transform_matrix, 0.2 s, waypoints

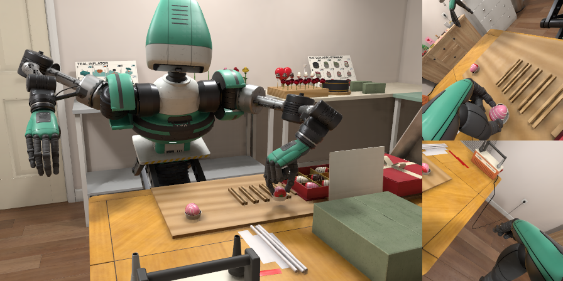R 428 -416 134, 0 0 -100, 100 0 0, 96, tips 15 -12 123, 21 106 124, 4 106 125, -13 107 122, -28 104 102. L 630 134 61, 0 0 -100, 27 96 0, 13, tips 15 -27 125, 15 -67 126, 6 -44 70, -10 -40 61, -21 -40 55. Base. Camera 1442 -349 435, -91 33 -25, 34 94 -1
right matrix: 0.002 1.000 -0.002 0.428 1.000 -0.002 0.001 -0.416 0.001 -0.002 -1.000 0.134; gripper: 0.096; thumb: 0.015 -0.012 0.123; index: 0.021 0.106 0.124; middle: 0.004 0.106 0.125; ring: -0.013 0.107 0.122; little: -0.028 0.104 0.102
left matrix: -0.963 0.271 -0.002 0.630 0.271 0.963 -0.001 0.134 0.002 -0.001 -1.000 0.061; gripper: 0.013; thumb: 0.015 -0.027 0.125; index: 0.015 -0.067 0.126; middle: 0.006 -0.044 0.070; ring: -0.010 -0.040 0.061; little: -0.021 -0.040 0.055
base: 0.000 0.000 0.000

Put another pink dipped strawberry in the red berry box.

right matrix: 0.000 1.000 0.000 0.428 1.000 0.000 0.000 -0.416 0.000 0.000 -1.000 0.134
left matrix: -0.997 0.082 -0.002 0.616 0.082 0.997 -0.001 0.177 0.002 -0.001 -1.000 0.087; gripper: 0.000; thumb: 0.016 -0.036 0.123; index: 0.017 -0.057 0.124; middle: 0.006 -0.044 0.067; ring: -0.010 -0.040 0.058; little: -0.021 -0.040 0.053
